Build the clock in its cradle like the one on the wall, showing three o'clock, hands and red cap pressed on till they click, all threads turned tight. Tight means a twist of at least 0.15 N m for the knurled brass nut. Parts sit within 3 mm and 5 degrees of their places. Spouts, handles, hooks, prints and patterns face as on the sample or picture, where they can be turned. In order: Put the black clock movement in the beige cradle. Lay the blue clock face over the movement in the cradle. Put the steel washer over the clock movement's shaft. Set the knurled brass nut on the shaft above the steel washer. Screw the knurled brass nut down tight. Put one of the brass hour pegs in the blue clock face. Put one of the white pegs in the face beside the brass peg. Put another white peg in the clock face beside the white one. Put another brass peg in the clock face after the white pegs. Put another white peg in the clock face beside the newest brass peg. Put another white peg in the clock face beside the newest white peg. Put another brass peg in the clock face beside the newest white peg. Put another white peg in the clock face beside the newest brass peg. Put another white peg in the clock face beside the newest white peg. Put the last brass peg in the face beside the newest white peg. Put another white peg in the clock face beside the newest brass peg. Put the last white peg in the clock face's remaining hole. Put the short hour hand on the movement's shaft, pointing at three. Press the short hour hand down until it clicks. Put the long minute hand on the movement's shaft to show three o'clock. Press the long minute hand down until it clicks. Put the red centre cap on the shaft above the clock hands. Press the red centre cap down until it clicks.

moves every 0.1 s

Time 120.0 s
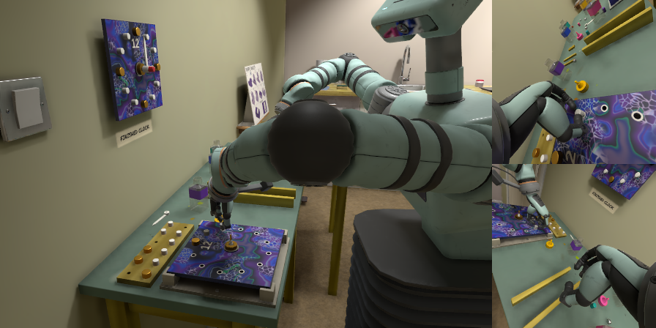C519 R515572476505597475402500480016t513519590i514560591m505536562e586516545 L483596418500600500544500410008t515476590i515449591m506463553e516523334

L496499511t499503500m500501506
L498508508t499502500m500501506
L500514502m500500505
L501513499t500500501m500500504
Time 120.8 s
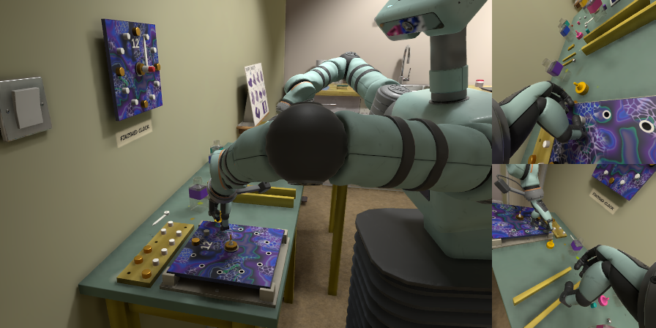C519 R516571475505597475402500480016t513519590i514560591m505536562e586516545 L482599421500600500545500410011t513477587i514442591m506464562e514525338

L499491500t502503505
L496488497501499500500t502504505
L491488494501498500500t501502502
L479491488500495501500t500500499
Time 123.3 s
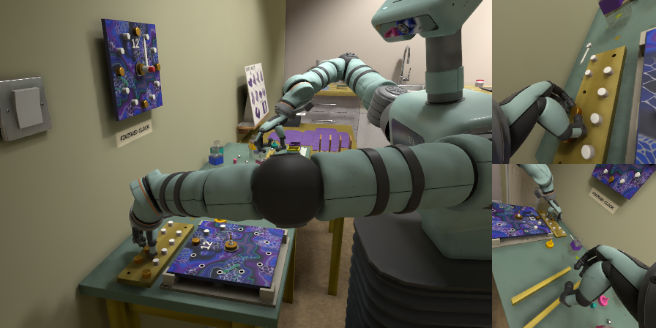C519 R515572476505597475402500480016t513519590i514560591m505536562e586516545 L442605405500600500566500425008t514476591i515447592m506464562e511540342

L502492500500501500500t500495497i501506496m500500497
L505484500t501491496i502508495
L517478503m500500497
L531474507500501500500t501491497i501509497m500500497
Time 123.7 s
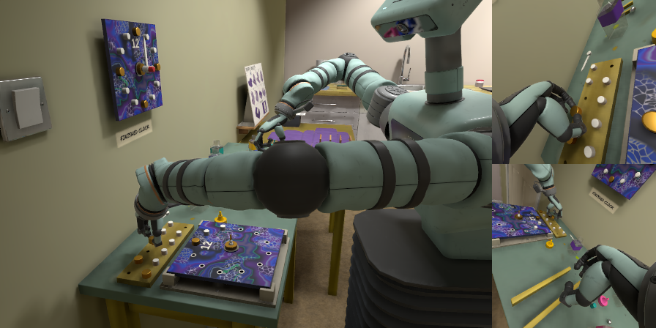C519 R515572476505597475402500480016t513519590i514560591m505536562e586516545 L447598406500600500566500424006t514475590i516448591m506464559e512535340

L541476509500502500500e507468487
L546481511500502500500i501509496m500500497e508468490
L548488512500502499500t501490496i502510495e508473493
L550494512500503499500
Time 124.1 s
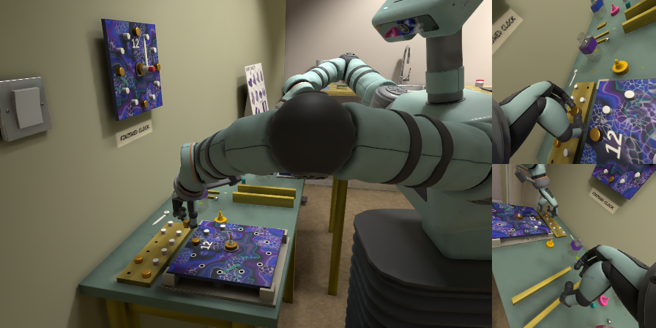C519 R515572476505597475402500480016t513519590i514560591m505536562e586516545 L466592411499600500563501422006t515475590i515449592m506464556e516521334

L550498512500503499500m500500498
L550500512500502499500
L550502511500502499500
L546503510500503499500m500499499
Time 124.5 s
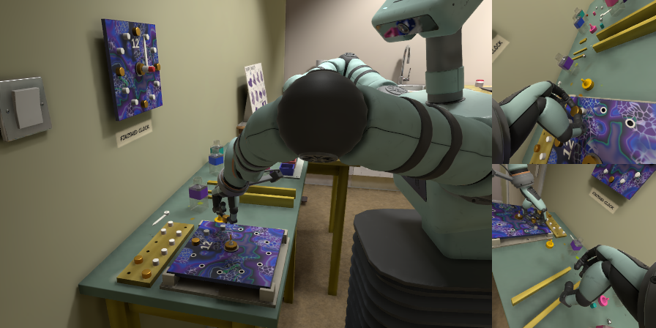C519 R515572476505597475402500480016t513519590i514560591m505536562e586516545 L488592416499600500560500420006t515475590i515449592m506464554e518516333

L531506507
L515509503
L506506501
hold
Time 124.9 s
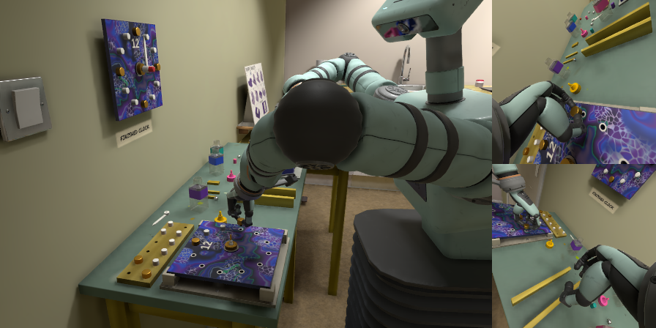C519 R515572476505597475402500480016t513519590i514560591m505536562e586516545 L493595418500600500559500420006t515475590i515449592m506463553e517518334

hold
hold
hold
hold
L500502500
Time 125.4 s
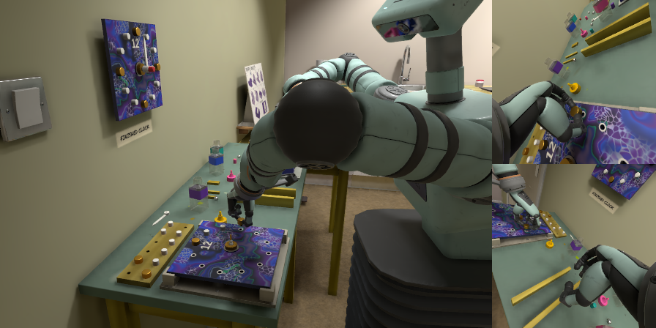C519 R515572476505597475402500480016t513519590i514560591m505536562e586516545 L494596418500600500559500420006t515475590i515449592m506463553e517518334

L500505501
L500505500
L501504499
L501503499
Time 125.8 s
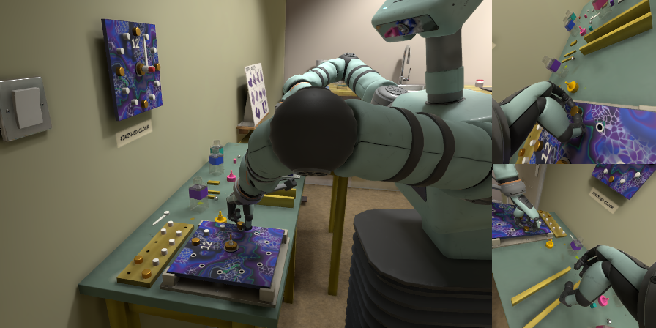C519 R515572476505597475402500480016t513519590i514560591m505536562e586516545 L493598418500600500559500420006t514475590i515449592m506463553e516520334

L501502499
L501502499
hold
hold
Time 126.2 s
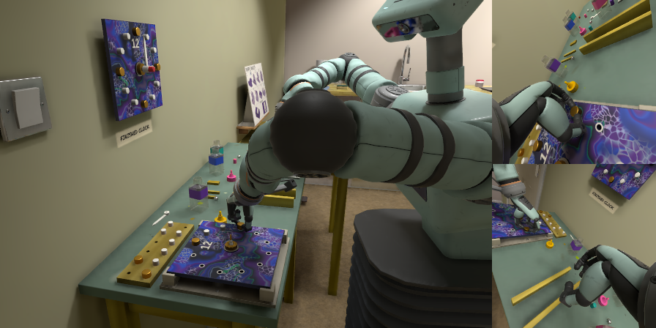C519 R515572476505597475402500480016t513519590i514560591m505536562e586516545 L493599418500600500559500420006t514475590i515449592m506463553e516521334

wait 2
L501499499t501495498i501505498
L501498499t500499500i500501500
L501497499t500501500i500499500
L501495499t500502500i500498500
L501490499t500502500i500498500
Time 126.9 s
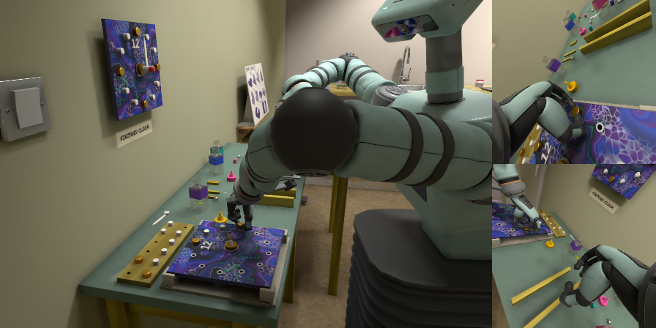C519 R515572476505597475402500480016t513519590i514560591m505536562e586516545 L493598418500600500559500420008t515476591i515447592m506463553e516520334

L501488500
L497492504i500498500m500500502
L494499508t500499500m500500505
L496508506t500499500
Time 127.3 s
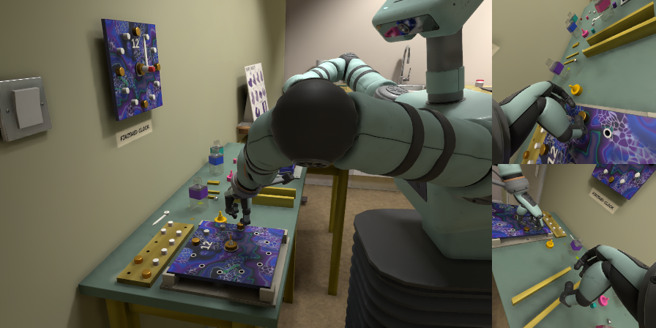C519 R515572476505597475402500480016t513519590i514560591m505536562e586516545 L492595420500600500559500420010t514477591i515445592m506463555e516518336

L499514502i499499500m500500505
L501513499m500500504
L501511499
L500511499t501502503
